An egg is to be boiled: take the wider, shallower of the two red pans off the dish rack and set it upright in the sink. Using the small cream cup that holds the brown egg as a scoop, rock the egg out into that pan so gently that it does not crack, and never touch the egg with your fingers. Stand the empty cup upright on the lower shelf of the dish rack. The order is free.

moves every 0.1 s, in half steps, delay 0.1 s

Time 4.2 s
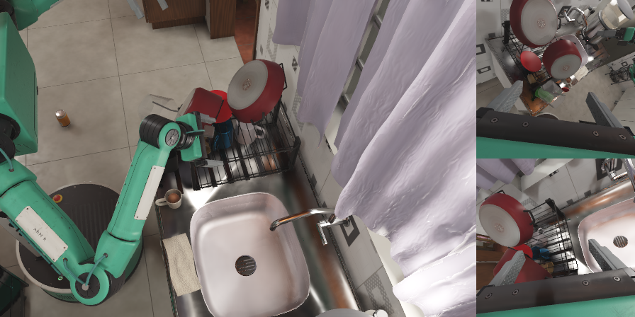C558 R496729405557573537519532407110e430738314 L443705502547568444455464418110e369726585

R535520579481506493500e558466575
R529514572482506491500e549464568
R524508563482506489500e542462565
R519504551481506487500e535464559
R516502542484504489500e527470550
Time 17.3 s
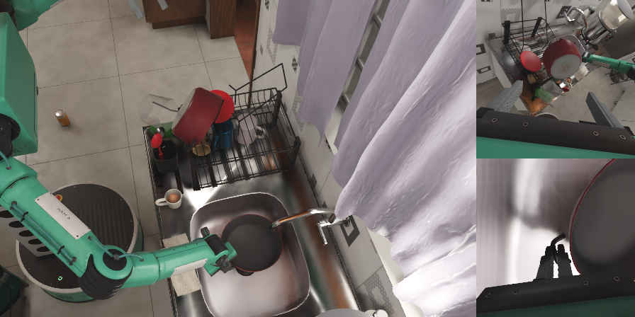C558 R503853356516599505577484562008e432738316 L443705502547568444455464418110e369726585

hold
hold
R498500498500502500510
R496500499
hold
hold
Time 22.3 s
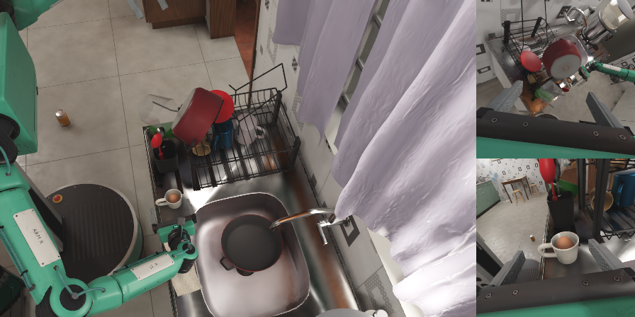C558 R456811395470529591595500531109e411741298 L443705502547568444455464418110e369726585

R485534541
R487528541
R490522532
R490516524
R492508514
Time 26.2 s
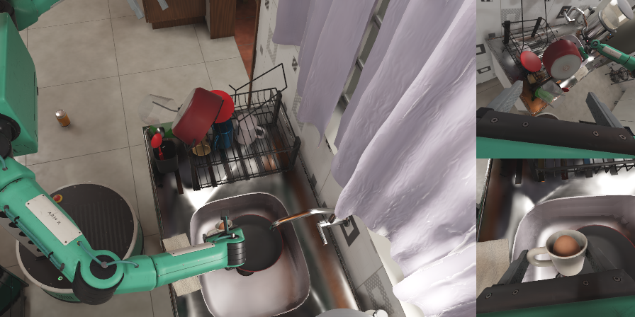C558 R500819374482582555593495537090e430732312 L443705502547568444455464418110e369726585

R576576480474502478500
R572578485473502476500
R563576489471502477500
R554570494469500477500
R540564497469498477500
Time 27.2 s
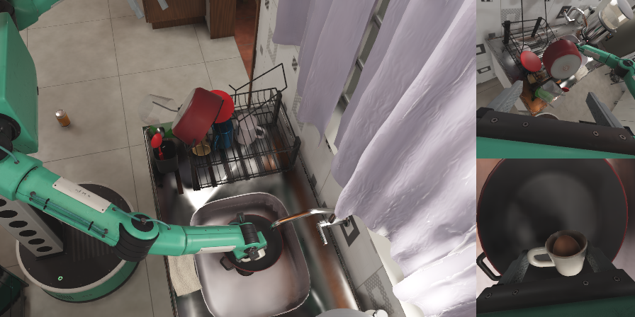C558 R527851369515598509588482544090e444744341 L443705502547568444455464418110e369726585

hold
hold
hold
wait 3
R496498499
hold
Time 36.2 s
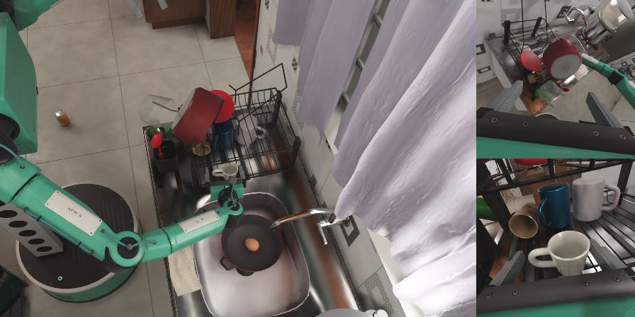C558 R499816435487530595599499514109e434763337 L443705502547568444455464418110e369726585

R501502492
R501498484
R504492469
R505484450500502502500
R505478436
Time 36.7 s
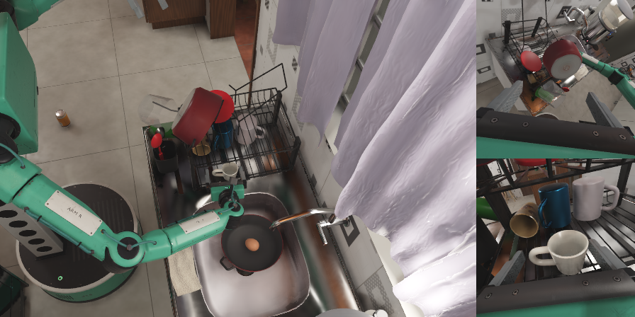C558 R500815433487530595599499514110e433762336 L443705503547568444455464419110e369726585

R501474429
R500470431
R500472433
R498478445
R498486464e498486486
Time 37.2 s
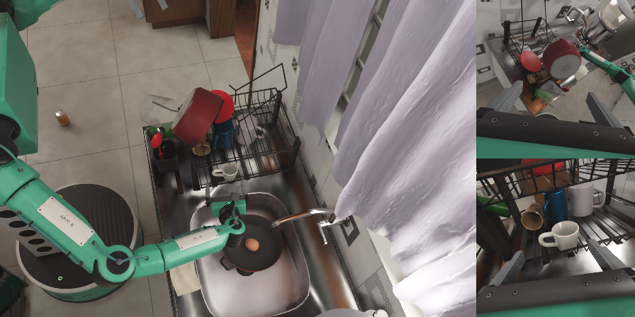C558 R501809415487529595599500513110e430757325 L443705502547568444455464418110e369726585

R497490482
hold
hold
hold
hold
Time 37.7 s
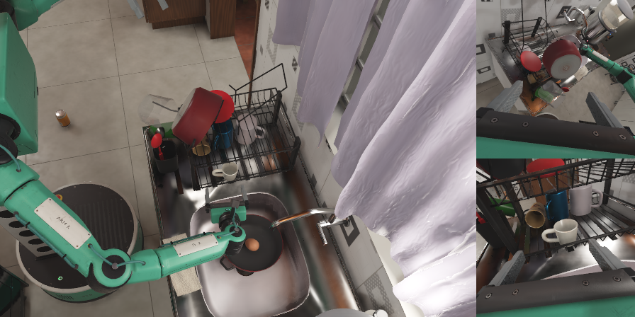C558 R501808410487529595599500513110e429755322 L443705502547568444455464418110e369726585

hold
hold
hold
hold
hold
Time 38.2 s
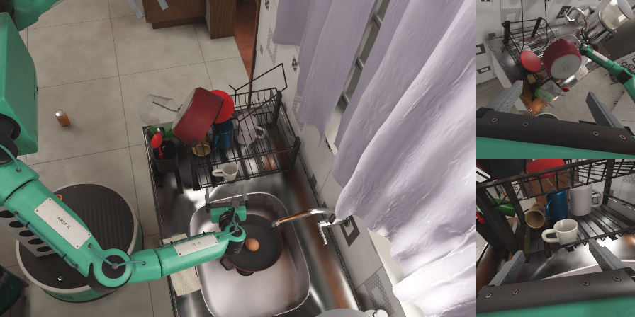C558 R501808410487529595599500513110e429755322 L443705502547568444455464418110e369726585

done
